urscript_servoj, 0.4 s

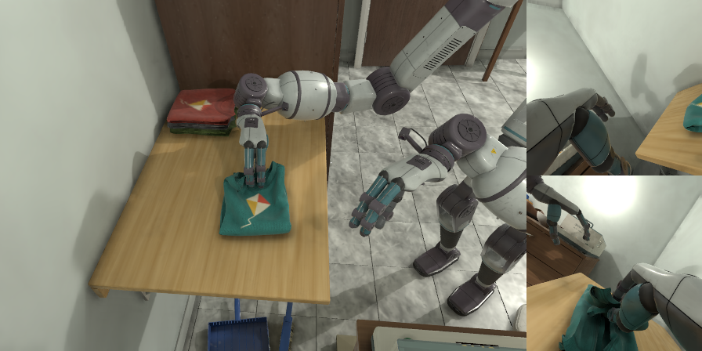R joints 44 20 11 84 82 -79 -68, 763 -282 838, 30 49 -82, 42 70 58, 0, tips 22 50 151, 30 70 154, 6 68 153. L joints 43 20 -54 123 -47 -83 63, 652 5 910, 66 15 -73, -72 -16 -68, 95, tips 22 -1 153, 30 -118 155, 6 -116 154. Torso joints 463. Base. Camera 1006 279 1491, -29 -63 -72, -87 49 -7
servoj([0.7709, 0.3414, 0.1921, 1.4719, 1.4335, -1.3769, -1.1845]) # right
rq_move(255) # right
set_thumb([0.022, 0.050, 0.151]) # right
set_index([0.030, 0.070, 0.154]) # right
set_middle([0.006, 0.068, 0.153]) # right
servoj([0.7512, 0.3408, -0.9470, 2.1439, -0.8141, -1.4565, 1.0996]) # left
rq_move(51) # left
set_thumb([0.022, -0.001, 0.153]) # left
set_index([0.030, -0.118, 0.155]) # left
set_middle([0.006, -0.116, 0.154]) # left
set_torso([0.463])
set_base([0.000, 0.000, 0.0000])

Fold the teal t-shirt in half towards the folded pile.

servoj([0.7597, 0.3410, 0.2051, 1.4511, 1.4507, -1.3804, -1.2134]) # right
set_thumb([0.025, 0.072, 0.142]) # right
set_index([0.029, 0.053, 0.148]) # right
set_middle([0.006, 0.063, 0.151]) # right
servoj([0.8975, 0.2949, -0.9023, 2.0896, -0.4169, -1.4234, 0.9077]) # left
rq_move(49) # left
set_thumb([0.021, 0.000, 0.153]) # left
set_index([0.030, -0.116, 0.155]) # left
set_middle([0.006, -0.115, 0.154]) # left
